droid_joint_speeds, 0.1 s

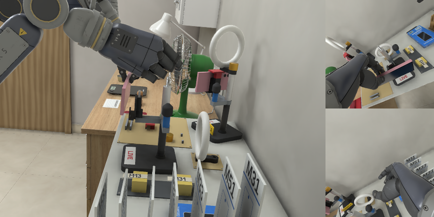R joints 21 53 -33 96 32 -71 76, 633 -71 326, 36 78 -50, 91 -42 0, 23, tips 15 20 125, 15 73 126, 7 44 74, -10 40 66, -21 39 59. L joints 35 94 -80 106 61 -92 84, 504 111 234, 0 -5 -100, -97 -25 1, 2, tips 15 -36 124, 24 -53 125, 6 -54 125, -10 -43 56, -22 -41 51. Torso joints 584. Camera 733 -658 453, -15 92 -35, 98 20 9

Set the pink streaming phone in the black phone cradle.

[0.00, 0.03, 0.01, 0.00, 0.01, -0.02, 0.01, 0.76, 0.000, 0.000, 0.000, 0.000, 0.000, 0.000, 0.000, 0.000, 0.000, 0.000, 0.000, 0.000, 0.000, 0.000, 0.000, -0.13, 0.00, -0.07, -0.26, -0.04, 0.11, -0.09, 1.00, 0.000, 0.000, 0.000, 0.000, 0.000, 0.000, 0.000, 0.000, 0.000, 0.000, 0.000, 0.000, 0.000, 0.000, 0.000, -0.010]
